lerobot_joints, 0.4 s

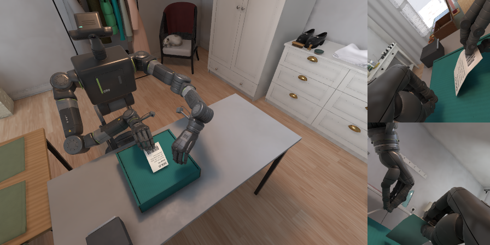R joints 59 14 -68 108 -41 -81 71, 594 1 159, 87 -6 -50, 50 -2 87, 0, tips 15 40 124, 21 51 125, 4 52 125, -12 49 121, -27 49 110. L joints 92 16 -63 39 109 -69 -57, 697 68 139, 8 -26 -96, -30 91 -27, 0, tips 13 -43 122, 22 -51 126, 4 -51 125, -13 -51 122, -28 -52 110. Torso joints 190. Base. Camera 1069 -138 782, -59 38 -71, 56 83 -1
{"right_j1.pos": 58.5, "right_j2.pos": 14.1, "right_j3.pos": -68.3, "right_j4.pos": 108.2, "right_j5.pos": -40.8, "right_j6.pos": -81.4, "right_j7.pos": 71.0, "right_grip.pos": 0, "right_thumb_x.pos": 14.7, "right_thumb_y.pos": 40.0, "right_thumb_z.pos": 123.6, "right_index_x.pos": 20.9, "right_index_y.pos": 51.3, "right_index_z.pos": 125.3, "right_middle_x.pos": 3.6, "right_middle_y.pos": 51.9, "right_middle_z.pos": 125.1, "right_ring_x.pos": -11.6, "right_ring_y.pos": 49.3, "right_ring_z.pos": 120.9, "right_little_x.pos": -27.2, "right_little_y.pos": 49.4, "right_little_z.pos": 109.7, "left_j1.pos": 92.2, "left_j2.pos": 16.4, "left_j3.pos": -63.0, "left_j4.pos": 39.3, "left_j5.pos": 108.8, "left_j6.pos": -68.6, "left_j7.pos": -57.0, "left_grip.pos": 0, "left_thumb_x.pos": 13.5, "left_thumb_y.pos": -43.4, "left_thumb_z.pos": 122.1, "left_index_x.pos": 22.0, "left_index_y.pos": -51.0, "left_index_z.pos": 125.9, "left_middle_x.pos": 3.9, "left_middle_y.pos": -50.5, "left_middle_z.pos": 125.3, "left_ring_x.pos": -12.7, "left_ring_y.pos": -50.8, "left_ring_z.pos": 121.8, "left_little_x.pos": -28.0, "left_little_y.pos": -52.4, "left_little_z.pos": 109.6, "t1.pos": 189.7, "forward.pos": 0.0, "left.pos": 0.0, "turn_left.pos": 0.0}

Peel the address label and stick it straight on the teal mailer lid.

{"right_j1.pos": 58.4, "right_j2.pos": 13.9, "right_j3.pos": -68.4, "right_j4.pos": 106.9, "right_j5.pos": -40.9, "right_j6.pos": -80.8, "right_j7.pos": 71.3, "right_grip.pos": 0, "right_thumb_x.pos": 13.8, "right_thumb_y.pos": 46.9, "right_thumb_z.pos": 120.7, "right_index_x.pos": 20.3, "right_index_y.pos": 45.6, "right_index_z.pos": 123.1, "right_middle_x.pos": 4.0, "right_middle_y.pos": 50.0, "right_middle_z.pos": 123.3, "right_ring_x.pos": -12.4, "right_ring_y.pos": 50.1, "right_ring_z.pos": 120.9, "right_little_x.pos": -27.2, "right_little_y.pos": 49.3, "right_little_z.pos": 109.7, "left_j1.pos": 93.0, "left_j2.pos": 14.4, "left_j3.pos": -62.4, "left_j4.pos": 34.7, "left_j5.pos": 109.7, "left_j6.pos": -72.1, "left_j7.pos": -61.7, "left_grip.pos": 0, "left_thumb_x.pos": 14.3, "left_thumb_y.pos": -43.5, "left_thumb_z.pos": 122.1, "left_index_x.pos": 22.4, "left_index_y.pos": -49.2, "left_index_z.pos": 125.0, "left_middle_x.pos": 4.1, "left_middle_y.pos": -49.1, "left_middle_z.pos": 124.5, "left_ring_x.pos": -12.7, "left_ring_y.pos": -50.9, "left_ring_z.pos": 121.8, "left_little_x.pos": -27.9, "left_little_y.pos": -52.5, "left_little_z.pos": 109.6, "t1.pos": 189.6, "forward.pos": 0.1, "left.pos": 0.0, "turn_left.pos": 0.0}
